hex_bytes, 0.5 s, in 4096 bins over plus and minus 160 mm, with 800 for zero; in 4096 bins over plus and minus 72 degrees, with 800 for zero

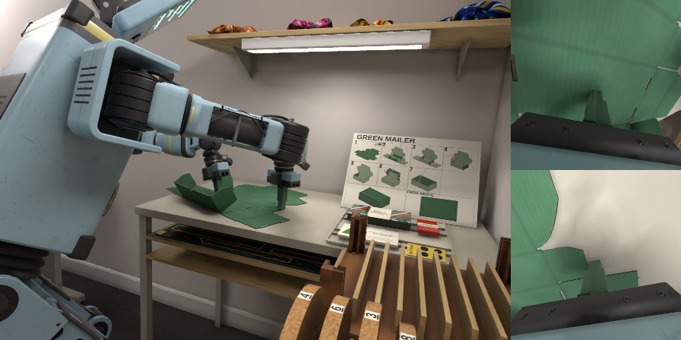R 102 311 1094, 0 100 0, 65 0 -76, 0. L -113 320 1192, 23 94 -25, 61 -34 -71, 0. Base. Camera 335, 1 17 98, 100 -5 0

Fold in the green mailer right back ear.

8157FA80A800800800FFF800800800800800800FFF800800800
